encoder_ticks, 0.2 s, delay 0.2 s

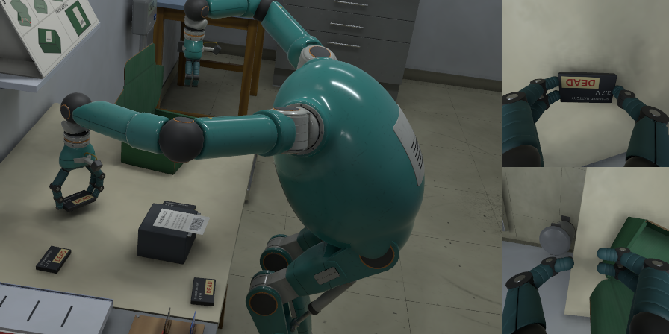R joints 129 79 -75 114 108 -94 -46, 473 -197 137, 2 0 -100, -37 93 0, 30, tips 0 -24 130, 12 23 131, -12 23 131. L joints 114 88 -82 88 -80 84 86, 562 398 39, 0 0 -100, 50 87 0, 76, tips 0 49 145, 12 -44 144, -12 -44 144. Torso joints 296. Base. Camera -104 1819 972, 15 -87 -46, -97 -23 11
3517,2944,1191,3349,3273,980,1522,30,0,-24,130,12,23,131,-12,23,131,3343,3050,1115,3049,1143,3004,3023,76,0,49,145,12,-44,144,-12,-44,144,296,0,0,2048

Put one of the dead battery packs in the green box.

3517,2945,1191,3350,3273,980,1522,30,0,-24,130,12,23,131,-12,24,132,3366,3051,1133,3126,1144,3029,3091,61,0,30,144,12,-29,142,-12,-29,142,296,0,0,2048
